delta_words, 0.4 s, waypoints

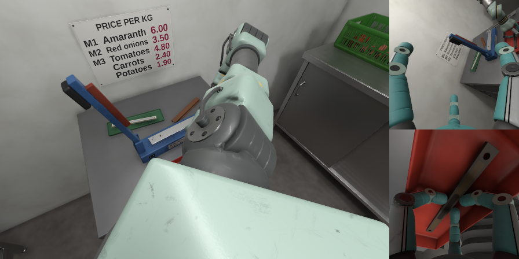R -6 687 343, -9 99 -10, 51 -4 -86, 22, tips 0 -21 133, 15 10 131, -15 10 131. L -428 250 9, 38 7 92, 83 41 -38, 142, tips 0 82 147, 71 -41 147, -71 -41 147. Base. Head -73 51. Camera 694, 0 77 63, 100 0 0

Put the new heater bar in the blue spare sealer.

R up 8 open 1t500500500i502500501m498500501 L right 0 tipaway 0
